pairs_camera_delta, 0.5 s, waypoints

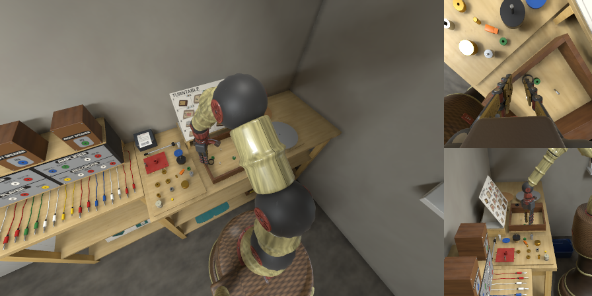R -97 61 940, 1 59 80, 20 -79 58, 28. Base. Camera 899, 0 -59 -80

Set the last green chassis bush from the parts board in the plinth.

position x=-100 y=+27 z=+11 rotation rx=-0.4 ry=-14.0 rz=-17.4
